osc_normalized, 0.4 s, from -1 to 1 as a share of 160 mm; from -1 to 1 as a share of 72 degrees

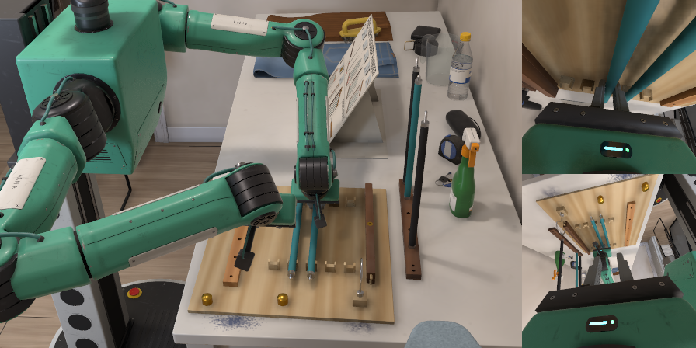R 448 -349 1045, 0 65 -76, -100 -1 0, 29. L 514 51 782, 0 56 -83, -100 0 0, 15. Base. Camera 580 -1228 1757, -13 81 -57, 99 12 -5

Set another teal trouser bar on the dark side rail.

[0.000, 0.000, 0.000, 0.000, 0.000, 0.000, 0.47, 0.005, -0.002, 0.100, -0.008, -0.010, -0.001, 1.00, 0.000, 0.000, 0.000]
